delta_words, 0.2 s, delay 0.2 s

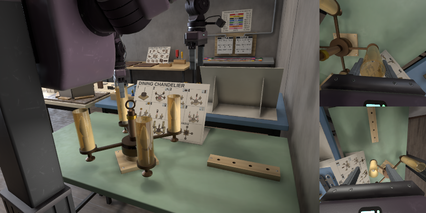R 135 128 827, 0 100 0, -48 0 -88, 77. L -197 274 995, 1 100 -1, -29 2 96, 57. Base. Camera 1308, -2 33 94, 100 5 0

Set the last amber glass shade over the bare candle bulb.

R up 1 L down 7 close 6 B500500500
